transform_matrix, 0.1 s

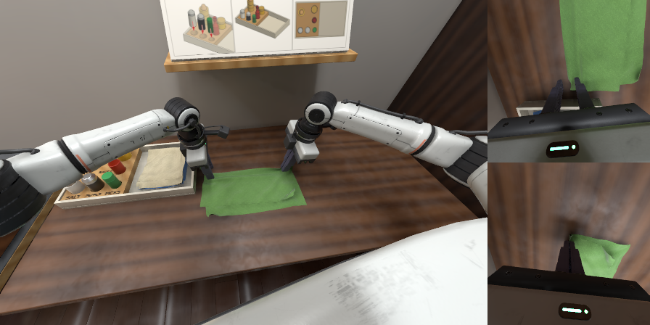R 477 -295 823, 16 8 -98, -97 17 -14, 2. L 545 -37 823, 12 -12 -99, -98 17 -14, 30. Base. Head -19 49. Camera 144 -25 1305, 62 -21 -75, -32 -95 0
right matrix: -0.156 -0.975 0.158 0.477 -0.982 0.171 0.081 -0.295 -0.106 -0.143 -0.984 0.823; gripper: 0.002
left matrix: -0.182 -0.976 0.121 0.545 -0.978 0.167 -0.123 -0.037 0.100 -0.140 -0.985 0.823; gripper: 0.030
base: 0.000 0.000 0.000
head: -0.328 0.850

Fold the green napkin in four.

right matrix: -0.156 -0.975 0.159 0.477 -0.982 0.170 0.082 -0.294 -0.107 -0.143 -0.984 0.823; gripper: 0.001
left matrix: -0.183 -0.976 0.123 0.546 -0.978 0.168 -0.123 -0.038 0.100 -0.142 -0.985 0.823
head: -0.327 0.850
